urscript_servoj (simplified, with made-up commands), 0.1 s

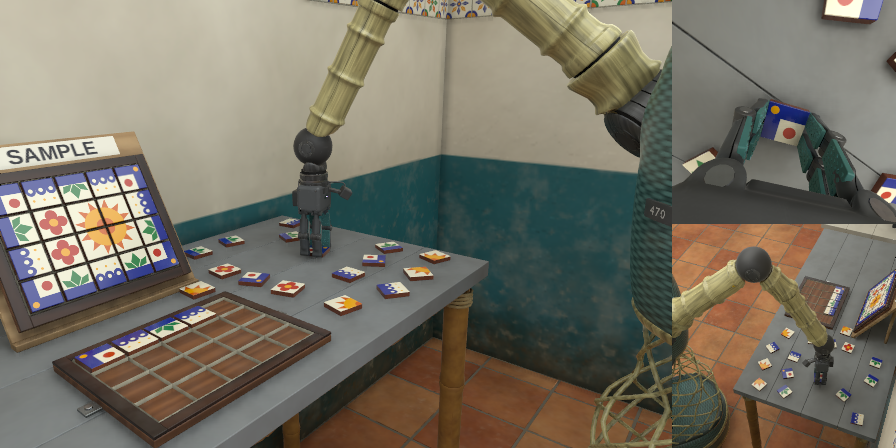R joints 136 16 -17 106 0 -28 0, 671 -484 21, 0 0 -100, 40 92 0, 49. Torso joints 621. Base. Camera 722 671 410, -8 -96 -28, -100 9 -1
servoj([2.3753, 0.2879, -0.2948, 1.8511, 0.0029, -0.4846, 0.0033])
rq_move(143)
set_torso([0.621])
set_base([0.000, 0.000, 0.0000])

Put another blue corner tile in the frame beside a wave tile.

servoj([2.3802, 0.2867, -0.2957, 1.8532, 0.0029, -0.4872, 0.0033])
rq_move(161)
set_base([0.000, 0.000, 0.0001])
